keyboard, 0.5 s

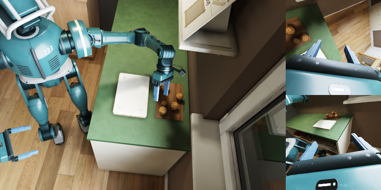R -376 928 311, 84 32 44, 48 -2 -88, 110. L 180 861 528, 3 84 -55, -66 -40 -64, 75. Base. Camera 1165, 9 85 52, 99 -11 0

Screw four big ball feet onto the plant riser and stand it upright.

L> d59 f100 w16 i16 q6 j7
